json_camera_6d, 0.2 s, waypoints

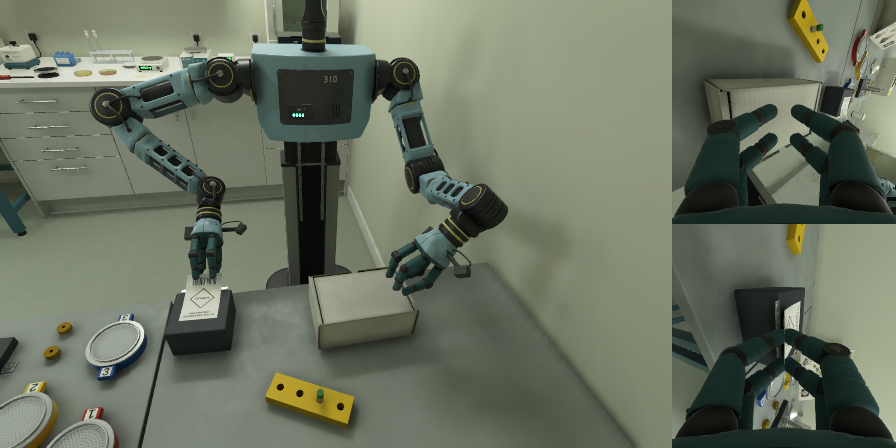R -299 116 781, 11 88 -45, 9 -46 -88, 0, tips 18 -4 129, 19 6 130, -19 5 130, -19 -4 129. L 133 119 712, -67 69 27, -69 -43 -59, 13, tips 18 15 131, 19 -14 131, -19 -15 131, -19 15 131. Base. Camera 1469, 4 -80 -60
{"right": {"position": [-0.299, 0.116, 0.781], "rotation": [0.990, -0.052, 0.132, 0.093, -0.463, -0.881], "gripper": 0.000, "thumb": [0.018, -0.004, 0.129], "index": [0.019, 0.006, 0.130], "middle": [-0.019, 0.005, 0.130], "ring": [-0.019, -0.004, 0.129]}, "left": {"position": [0.133, 0.119, 0.712], "rotation": [0.288, 0.581, -0.761, -0.685, -0.430, -0.588], "gripper": 0.013, "thumb": [0.018, 0.015, 0.131], "index": [0.019, -0.014, 0.131], "middle": [-0.019, -0.015, 0.131], "ring": [-0.019, 0.015, 0.131]}, "base": [0.000, 0.000, 0.000]}

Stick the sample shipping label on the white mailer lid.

{"right": {"position": [-0.297, 0.084, 0.759], "rotation": [0.989, -0.054, 0.134, 0.094, -0.463, -0.881], "gripper": 0.000, "thumb": [0.018, 0.021, 0.111], "index": [0.019, -0.034, 0.097], "middle": [-0.019, -0.033, 0.097], "ring": [-0.019, 0.032, 0.097]}, "left": {"position": [0.133, 0.118, 0.712], "rotation": [0.288, 0.581, -0.761, -0.685, -0.431, -0.588], "gripper": 0.014, "thumb": [0.018, 0.015, 0.131], "index": [0.019, -0.015, 0.131], "middle": [-0.019, -0.015, 0.131], "ring": [-0.019, 0.015, 0.131]}, "base": [0.000, 0.000, 0.000]}
